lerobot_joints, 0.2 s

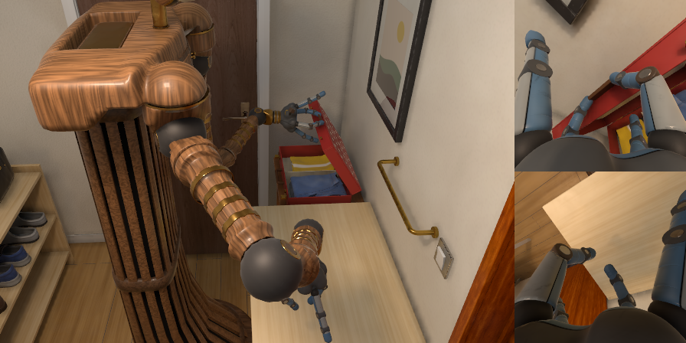R joints 69 88 -135 132 54 -60 55, 401 -326 239, 0 0 -100, 94 33 0, 30, tips 0 -25 179, 144 0 159, 0 25 178, -145 0 159. L joints 81 -5 -22 105 77 -60 15, 596 590 358, 100 0 -7, 0 -100 0, 53, tips 0 37 178, 124 0 174, 0 -36 177, -116 0 177. Torso joints 575. Base. Camera 223 -1177 1341, 4 81 -58, 100 -6 -1
{"right_j1.pos": 68.8, "right_j2.pos": 88.5, "right_j3.pos": -135.0, "right_j4.pos": 132.3, "right_j5.pos": 54.5, "right_j6.pos": -59.7, "right_j7.pos": 54.7, "right_grip.pos": 16, "right_thumb_x.pos": 0.0, "right_thumb_y.pos": -25.1, "right_thumb_z.pos": 178.8, "right_index_x.pos": 144.1, "right_index_y.pos": 0.0, "right_index_z.pos": 159.3, "right_middle_x.pos": 0.0, "right_middle_y.pos": 24.9, "right_middle_z.pos": 178.5, "right_ring_x.pos": -144.5, "right_ring_y.pos": 0.0, "right_ring_z.pos": 159.0, "left_j1.pos": 80.5, "left_j2.pos": -4.8, "left_j3.pos": -22.3, "left_j4.pos": 105.0, "left_j5.pos": 77.5, "left_j6.pos": -60.3, "left_j7.pos": 14.5, "left_grip.pos": 27, "left_thumb_x.pos": 0.0, "left_thumb_y.pos": 37.1, "left_thumb_z.pos": 178.1, "left_index_x.pos": 123.8, "left_index_y.pos": 0.0, "left_index_z.pos": 174.3, "left_middle_x.pos": -0.4, "left_middle_y.pos": -35.9, "left_middle_z.pos": 177.3, "left_ring_x.pos": -116.1, "left_ring_y.pos": 0.1, "left_ring_z.pos": 177.1, "t1.pos": 575.1, "forward.pos": 0.0, "left.pos": 0.0, "turn_left.pos": 0.0}

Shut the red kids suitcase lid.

{"right_j1.pos": 68.8, "right_j2.pos": 88.5, "right_j3.pos": -135.0, "right_j4.pos": 132.3, "right_j5.pos": 54.5, "right_j6.pos": -59.7, "right_j7.pos": 54.7, "right_grip.pos": 16, "right_thumb_x.pos": 0.0, "right_thumb_y.pos": -25.4, "right_thumb_z.pos": 179.4, "right_index_x.pos": 146.2, "right_index_y.pos": 0.0, "right_index_z.pos": 157.3, "right_middle_x.pos": 0.4, "right_middle_y.pos": 25.7, "right_middle_z.pos": 179.2, "right_ring_x.pos": -146.3, "right_ring_y.pos": 0.0, "right_ring_z.pos": 157.3, "left_j1.pos": 81.2, "left_j2.pos": -5.8, "left_j3.pos": -20.9, "left_j4.pos": 105.2, "left_j5.pos": 78.1, "left_j6.pos": -62.2, "left_j7.pos": 13.3, "left_grip.pos": 20, "left_thumb_x.pos": 0.0, "left_thumb_y.pos": 17.3, "left_thumb_z.pos": 169.1, "left_index_x.pos": 129.6, "left_index_y.pos": 0.0, "left_index_z.pos": 170.2, "left_middle_x.pos": -0.1, "left_middle_y.pos": -7.8, "left_middle_z.pos": 163.4, "left_ring_x.pos": -115.7, "left_ring_y.pos": 0.1, "left_ring_z.pos": 177.3, "t1.pos": 575.1, "forward.pos": -0.1, "left.pos": -0.1, "turn_left.pos": 0.0}
